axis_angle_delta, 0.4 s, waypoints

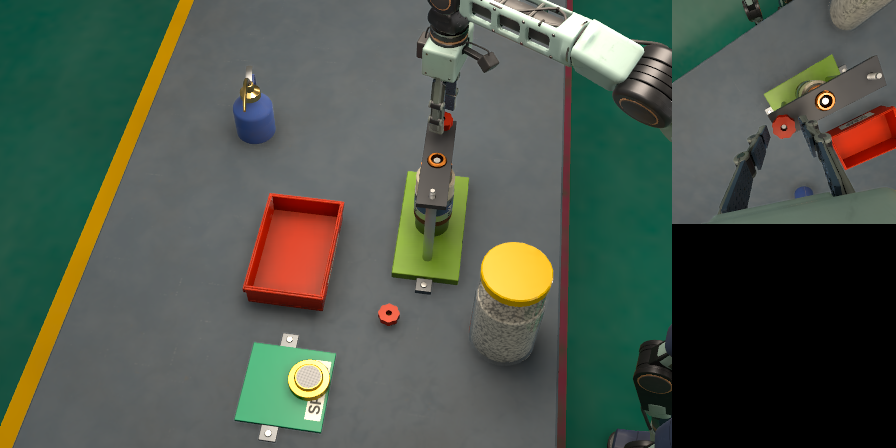R 638 -136 250, -1 0 -100, 11 99 0, 53. Camera 444 967 1416, 21 -56 -80, -95 -30 -4

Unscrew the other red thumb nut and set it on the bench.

position: -0.1 0.0 -1.3
